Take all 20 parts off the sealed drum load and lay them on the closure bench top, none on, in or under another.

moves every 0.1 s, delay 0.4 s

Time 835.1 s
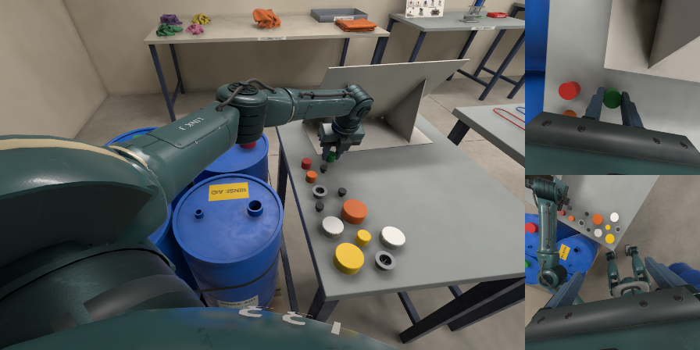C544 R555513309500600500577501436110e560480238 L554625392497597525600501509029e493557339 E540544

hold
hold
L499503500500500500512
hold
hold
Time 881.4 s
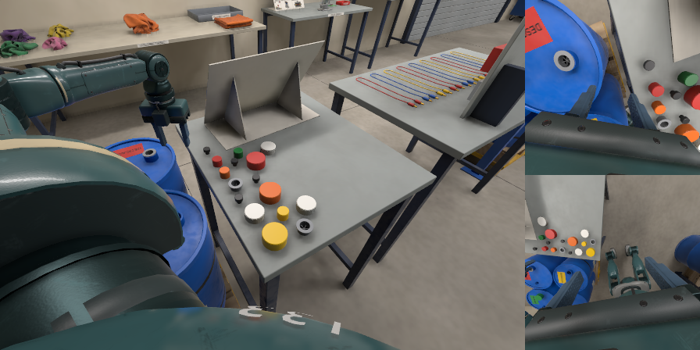C544 R555512309499600500577501436110e560481238 L436609390501600500600499496058e405544322 E540544

L486519505
L495514502500501501500
L499507501
hold
hold
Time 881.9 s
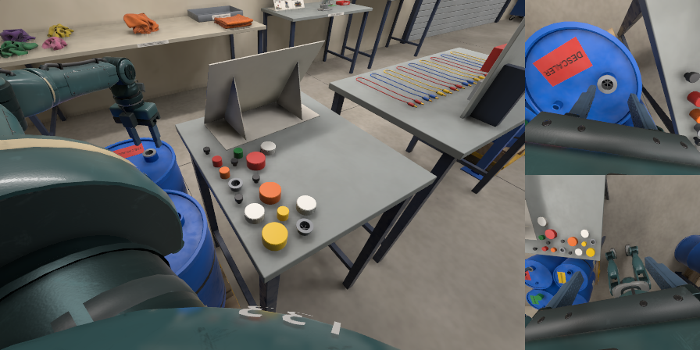C544 R555512309499600500577501436110e560480238 L415614395501600500599499485058e406546322 E540544

L501500500
L500501500
L500505501
L499510503
L500511503
L500509501500500500493
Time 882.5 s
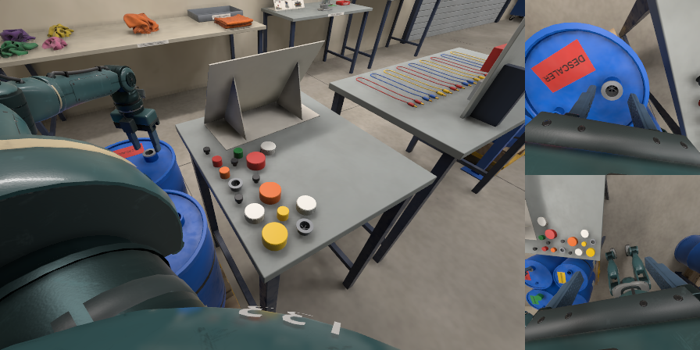C544 R555512309499600500577501436110e560480238 L412619396500600500599500483058e406548323 E540544

L500506500
L500503500
L500501500500500500493
hold
L500500500500500500493
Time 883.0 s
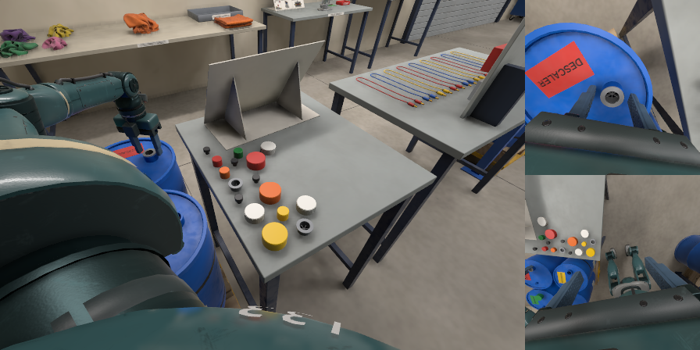C544 R555512309499600500577501436110e560481238 L412624397500600500599500483054e408551324 E540544

hold
hold
hold
L499496500500500500493
L499493500500500500504
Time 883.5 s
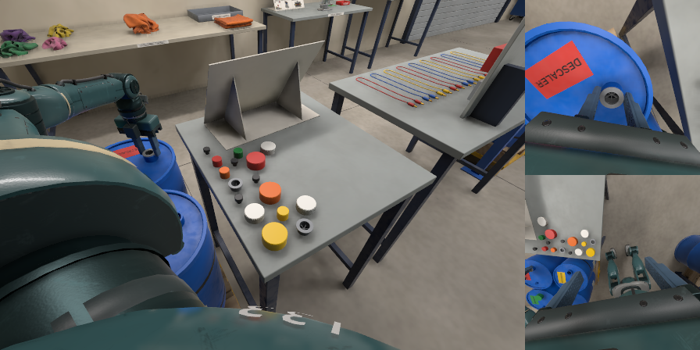C544 R555512309499600500577501436110e560481238 L412624397500600499599500483041e408551324 E540544

L499487500
L500480500501499500500
L504468499
L513463497500500500504
L529471494
L542479491
L551486489500500500500
